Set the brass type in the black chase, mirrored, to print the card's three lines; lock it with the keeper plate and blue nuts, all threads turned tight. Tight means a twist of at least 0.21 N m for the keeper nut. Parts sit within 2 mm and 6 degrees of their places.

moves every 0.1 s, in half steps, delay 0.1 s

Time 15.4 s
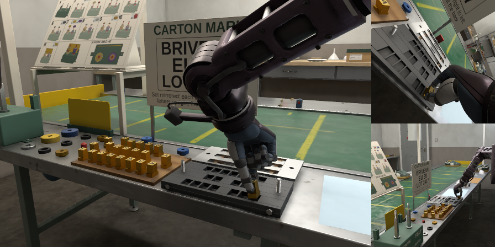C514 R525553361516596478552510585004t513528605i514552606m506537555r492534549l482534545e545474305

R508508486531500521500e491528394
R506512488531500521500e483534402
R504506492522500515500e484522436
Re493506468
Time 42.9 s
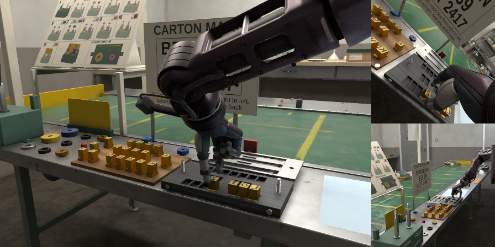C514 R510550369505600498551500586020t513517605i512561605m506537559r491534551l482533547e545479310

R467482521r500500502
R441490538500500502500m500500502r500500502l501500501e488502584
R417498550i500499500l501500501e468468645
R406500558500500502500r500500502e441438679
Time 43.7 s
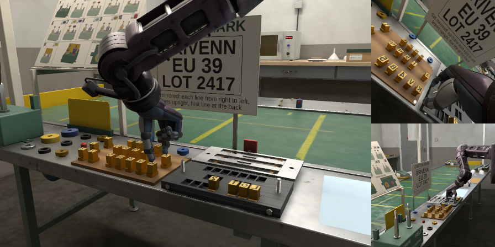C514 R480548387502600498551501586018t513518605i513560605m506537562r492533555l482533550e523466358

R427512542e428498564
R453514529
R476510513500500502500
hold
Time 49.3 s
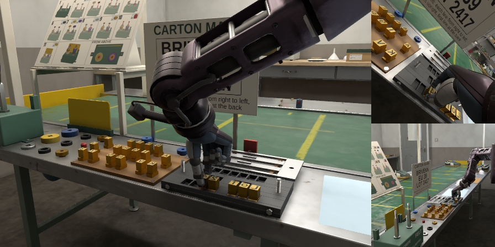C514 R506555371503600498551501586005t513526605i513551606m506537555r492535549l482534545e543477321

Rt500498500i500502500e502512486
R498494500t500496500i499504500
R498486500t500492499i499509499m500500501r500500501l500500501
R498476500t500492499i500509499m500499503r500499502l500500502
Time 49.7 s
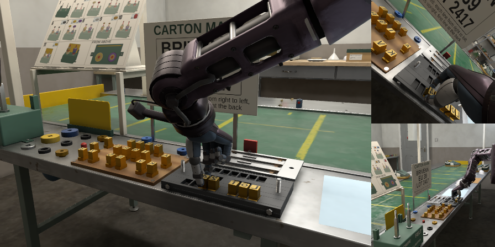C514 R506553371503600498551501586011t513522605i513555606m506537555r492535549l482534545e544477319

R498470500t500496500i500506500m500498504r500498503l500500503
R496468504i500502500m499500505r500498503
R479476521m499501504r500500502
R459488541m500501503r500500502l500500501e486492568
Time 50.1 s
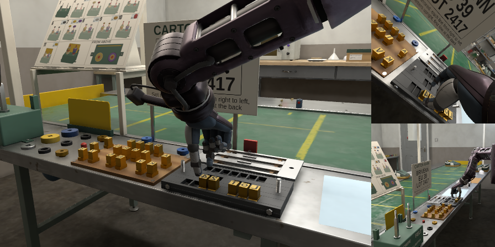C514 R506548371503600498551501586018t512518605i513561606m505536560r492533553l482534548e544475318

R438496564500498500500i500499500l500500501e471498601
R426498578e455492621
R420500584m500500501r500501502l500499502e437476632
R420498584
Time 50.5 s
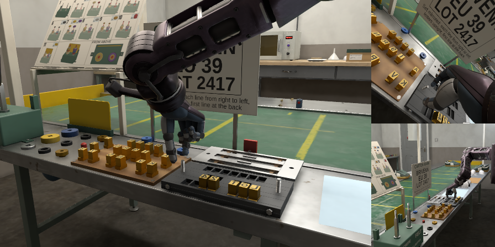C514 R493547385502600498550501586017t512518605i513560606m506536562r492533554l482534549e538474337

R420498582502498500500e425486600
R420498582502498502500e426494588
R420498584
R420500584
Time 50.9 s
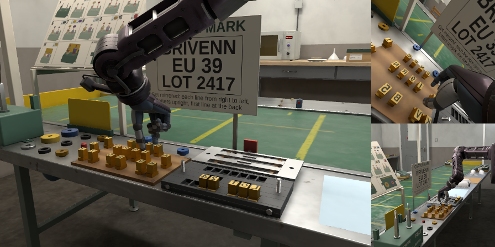C514 R475547404502600498550501587017t512518605i513560606m505536562r492534556l482533550e518471363

R420498584500498500500
R418498584
R420498582502498502500
R422500580e425540534
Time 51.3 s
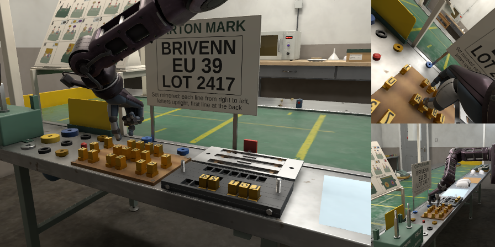C514 R459547421502600498549501587017t512518605i513560606m505536562r492534556l482533550e502474374

R434510566502498500500e442562518
R455518547e458566507
R477514525e476542501
hold
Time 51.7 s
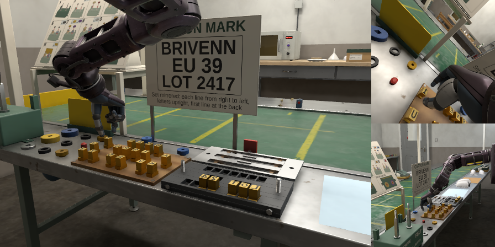C514 R448550432501600498548501588017t512518605i513560606m505536562r492534556l482533550e491485376

R500500500
hold
hold
hold
R498518498t500506500i500494500e500524494
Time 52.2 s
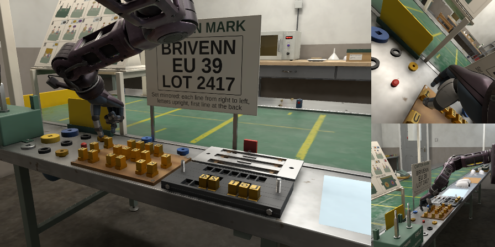C514 R448550432502600498548501588017t512518605i513560606m505536562r492534556l482533550e491485376

R498534498e498542490
R500530500t500506500i500494500e498534492
Rt500505500i500494500
Rt500505500i501494500
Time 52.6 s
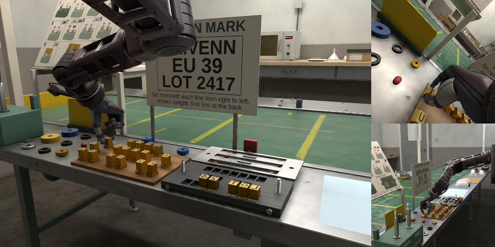C514 R448555432501600498548501588009t513524605i513554606m505536562r492534556l482533550e491491375

Rt500505500i501493500
Rt500502499i500496499
Rt501507497i501492497m500500498r500500498l501500499
Rt501508497m500500497l501500498
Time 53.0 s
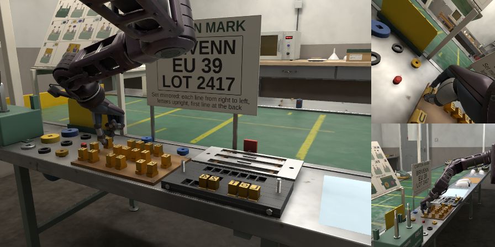C514 R448555432501600498548501588006t512525605i513551606m505536562r492534556l482533550e491491375

Rt501510497i501492497r500500497
Rt501509498i501492498m500500497l500500498
R498496498m500500497r500500498l500500498
R498486498
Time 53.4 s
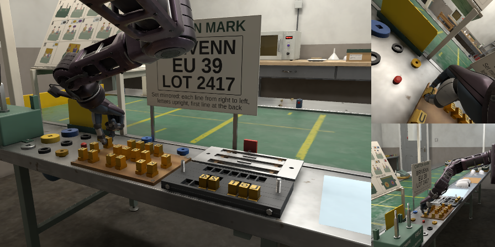C514 R448555432502600498548501588005t513527604i513551606m506537559r492534553l482533548e491491375

R498472498m500500497r500500498l500500498
R498458500
R502450496e510458506
R517460480498500500500r500501498l500501499e522448503
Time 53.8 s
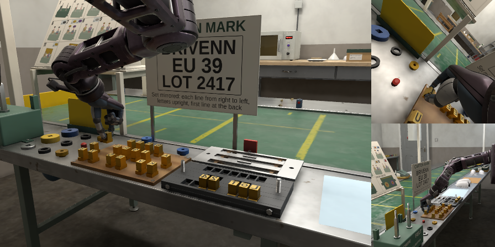C514 R448550432501600499548501588005t513527605i513551606m506537556r492534551l482533546e492488376

R533476461494500498500e536444495
R552488441492500496500e546440487
R564496428492500494500e548428485
R570500420490502494500
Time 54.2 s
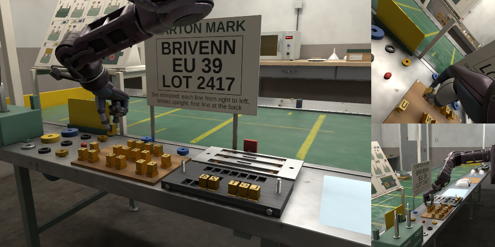C514 R456544423503600495548503588005t513527605i513551606m506537556r492535549l482534545e501473374

R572500418488502492500e533418479
R572500418488502492500e533424475
R572498420490502492500
R570500420490500494500
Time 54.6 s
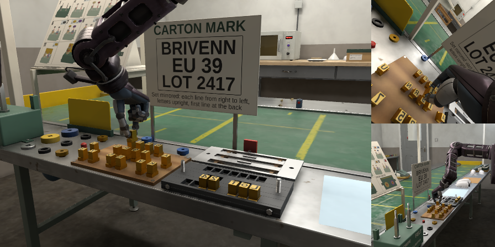C514 R472544407508599489549506587005t513527605i513551606m506537556r492535549l482534545e510461368

R570500420488500494500e547470459
R570500422488500492500e535460463
R568500422490502492500e537466459
R570500420490502492500e547480449
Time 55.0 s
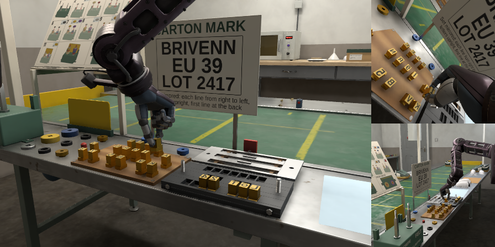C514 R485544392512598483550509586005t513527605i513551606m506537556r492535549l482534545e517456362

R568502422490502494500e547488445
R556508437490500494500
R537516455
R519512476496500498500
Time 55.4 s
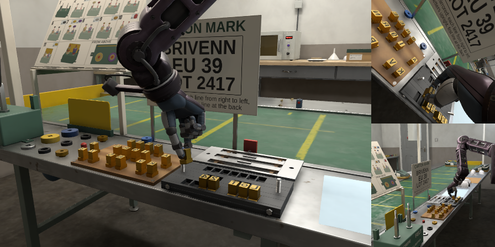C514 R500546376517596476551512585005t513527605i513551606m506537556r492535549l482534545e527454350

hold
hold
hold
R498498500500500498500
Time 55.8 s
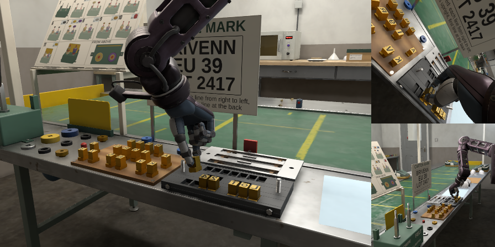C514 R502547374517595475551513585005t513527605i513551606m506537556r492535549l482534545e528454349

R498502500
R496516502498500496500
R496530502498500494500
R496528502
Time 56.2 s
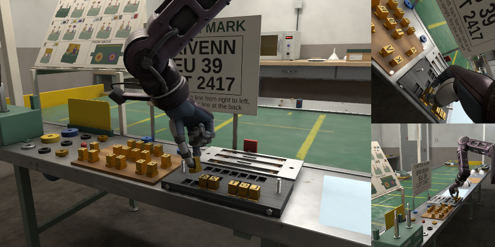C514 R501549374519595475551513585005t513527605i513551606m506537556r492535549l482534545e527457352

R498520502
R496510502
R496504504502500502500
R500502500514500510500
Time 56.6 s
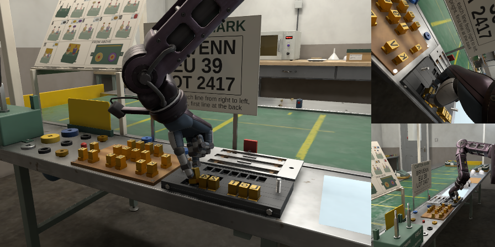C514 R501553374520595474551512585005t513527605i513551606m506537556r492535549l482534545e526460353

R504504492526500517500
R506508486533500523500
R504510488531500523500e556544413
R502506492520500515500
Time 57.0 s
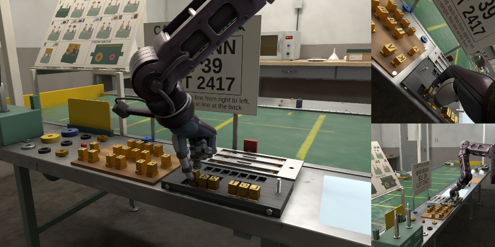C514 R502554374510599489550505586005t513527605i513551606m506537556r492535549l482534545e533463344

hold
hold
hold
hold
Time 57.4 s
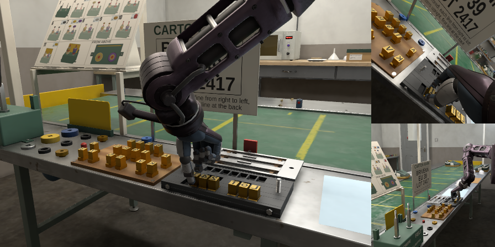C514 R502555373503600497550501587005t513527605i513551606m506537556r492535549l482534545e538467337

Rt501504499i501495499e504506492
R498498500t500499500i500499500
R498496500t500498500i500502500e504510488
R498494500t500496500i500504500e509512480
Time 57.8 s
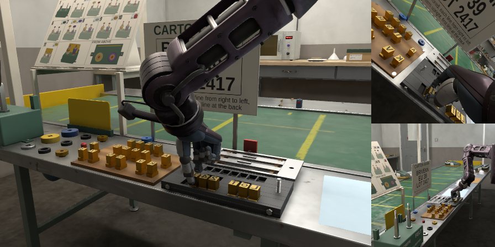C514 R502555373504600497550501587006t513525605i513551606m506537556r492535549l482534545e539468335

R498486500t500491500i499511499m500500502r500500502l500500501e507508480
R498478500t500492500i500509499m500500504r500499502l500500502e506496482
R498468500t500496500i500506499r500498503l500500503e509492476
R496468502i500501500m500500504r500499503e507500476
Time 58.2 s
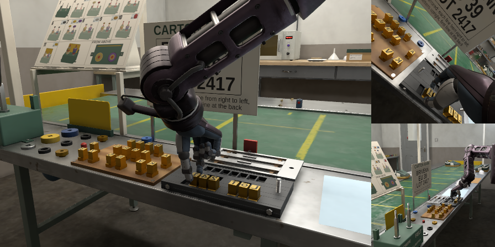C514 R502551373503600497550501587018t513518605i513560605m506537558r492534551l482534546e540469331

R478476513t500501500m500500503r500500502
R455488527r500501503l500499502
R431496542i500499500e462506587
R417498552e437490614
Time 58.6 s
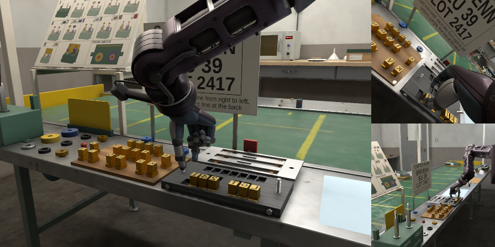C514 R496547377503600497550501587018t513518605i513561606m506536561r492534554l482533549e537469339

R409500554502500502500m500500501e419472622
R409500554e405468614
R411498554e401472595
R411498554e404480580
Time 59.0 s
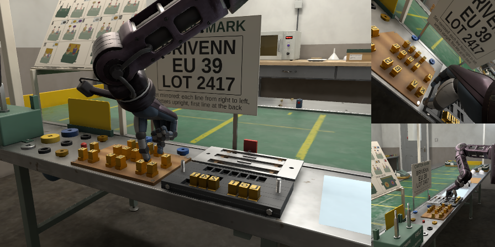C514 R478548388503600498550501587018t513518605i513560605m506536562r492534555l482533550e518464362

R409498554e402482567
R407500554e402490557
R409500554502498502500e427516540
R413500552e445538529
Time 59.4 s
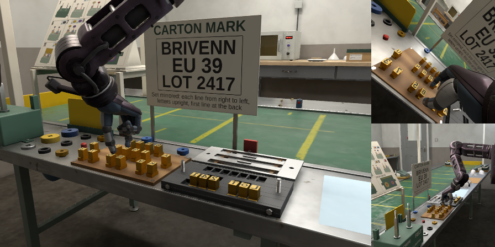C514 R460547399503600498550500587018t513518605i513560605m506536562r492534555l482533550e499463374

R429508542e457542521
R449516531e463534519
R472514517
hold
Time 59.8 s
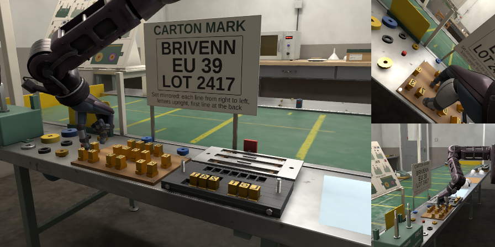C514 R447550407502600498550501587018t513518605i513560605m506536562r492534555l482533550e491470378

hold
hold
hold
R498518500t500506500i500494500
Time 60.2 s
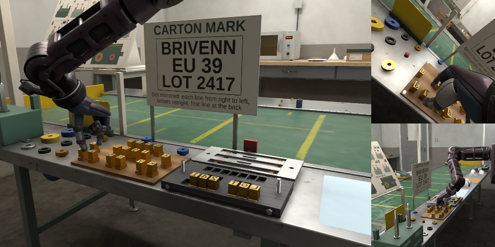C514 R446550407501600499549500587018t513518605i513560605m506536562r492534555l482533550e491470378

R498536500500502500500
R498530498t500506500i500494500
Rt500505500i500494500
Rt500505500i501494500
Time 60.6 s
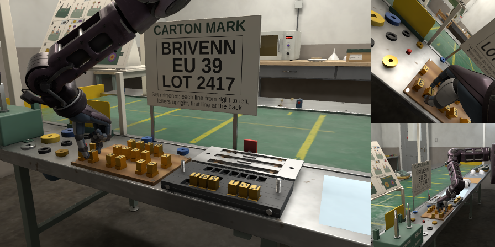C514 R446555407501600499550501586009t513524605i513554606m506536562r492534555l482533550e490474378

Rt500505500i501494500
R500500500t500502499i501497499
Rt501507498i501493498m500500498r499500499l501500499
Rt501508497i501492497m500500497r499500497l501500498
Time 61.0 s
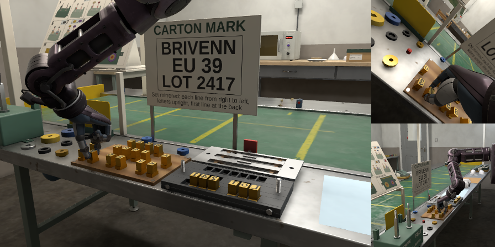C514 R446555407501600499550501586006t513526605i513551606m506536562r492534555l482533550e490474378

Rt501509498
Ri501492498m500500497l500500498
R498496498m500500497r500500498l500500498
R498486498r500500498
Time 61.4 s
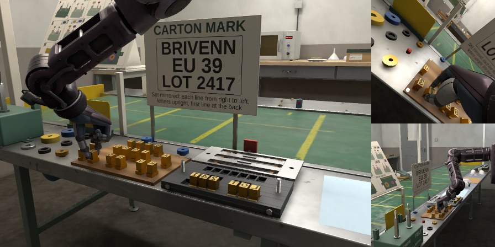C514 R446555407501600499550501586005t513527605i513551606m506537559r491534552l482533547e490474378

R498472500
R500458500m500500498r500501498l500501498
R504452496e508458496
R522462485496500498500e516456492
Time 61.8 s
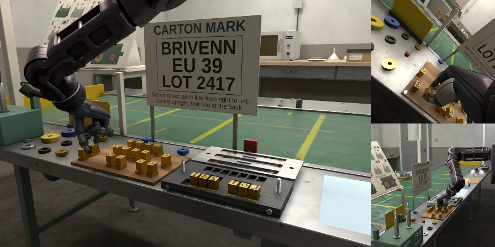C514 R446549407501600499550500586005t513527605i513551606m506537556r491534550l482534545e492468377

R545476471492500496500
R571490458490500494500e543460479
R587498446488500492500e539444475
R594498442486500492500e543446469
